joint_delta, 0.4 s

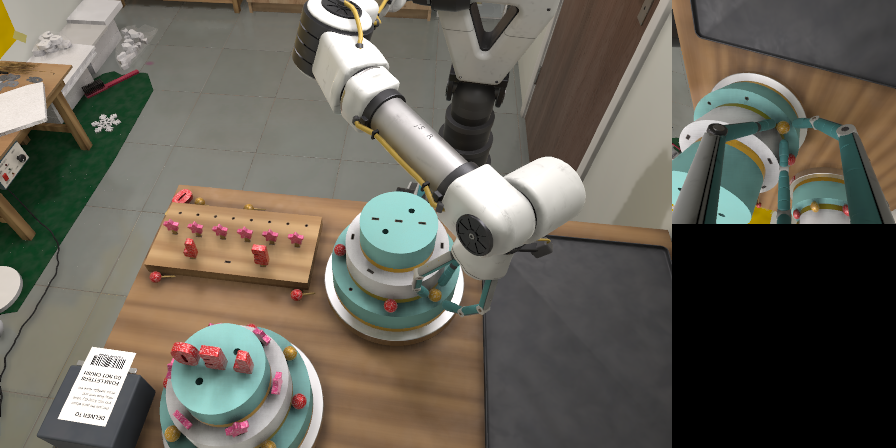R joints 109 7 -106 59 -79 99 -121, 615 -6 925, -7 -27 -96, 98 -17 -3, 30, tips 0 -21 200, 19 11 200, -19 11 200. Torso joints 272. Base. Camera 1039 -29 1638, -58 -20 -79, -27 96 -4

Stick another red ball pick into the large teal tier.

R512512509427504510471499t500500500i500500500m501500500 B500500500
